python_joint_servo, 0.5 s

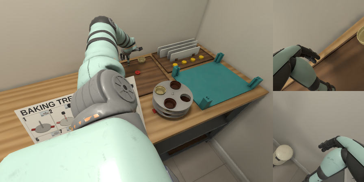R joints 5 90 26 92 -121 99 153, 402 -540 384, 0 0 -100, 100 0 0, 81, tips 13 -10 103, 18 89 104, 3 90 105. L joints 42 93 -97 58 -108 44 -97, 244 805 66, 0 -1 -100, 15 -99 1, 68, tips 13 1 105, 18 -80 106, 3 -80 105. Torso joints 364. Base. Head 67 48. Camera 35 73 612, 24 61 -75, 92 -39 -2
right.servo_j([0.091, 1.574, 0.453, 1.600, -2.114, 1.725, 2.669])
right.gripper.move(0.081)
right.move_thumb(0.013, -0.010, 0.103)
right.move_index(0.018, 0.089, 0.104)
right.move_middle(0.003, 0.090, 0.105)
left.servo_j([0.732, 1.629, -1.695, 1.017, -1.878, 0.763, -1.697])
left.gripper.move(0.068)
left.move_thumb(0.013, 0.001, 0.105)
left.move_index(0.018, -0.080, 0.106)
left.move_middle(0.003, -0.080, 0.105)
torso.move(0.364)
base.move(0.000, 0.000, 0.000)
head.move(1.175, 0.844)

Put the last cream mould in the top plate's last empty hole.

left.servo_j([0.681, 1.560, -1.670, 0.857, -1.750, 0.722, -1.829])
left.move_index(0.018, -0.080, 0.105)
